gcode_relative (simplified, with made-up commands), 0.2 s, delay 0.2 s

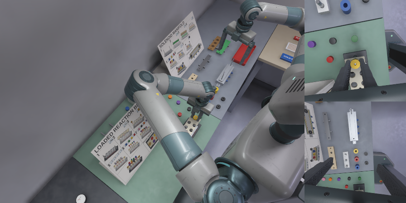R 405 -433 323, 0 0 -100, -100 8 0, 128. L 355 -131 90, 0 0 -100, -99 -12 0, 26. Base. Camera 153 405 1095, 38 -37 -85, -71 -70 -1

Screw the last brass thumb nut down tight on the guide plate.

T2 G91 G1 X0.0 Y0.0 Z0.0 A0.0 B0.0 C-0.5 S38.5
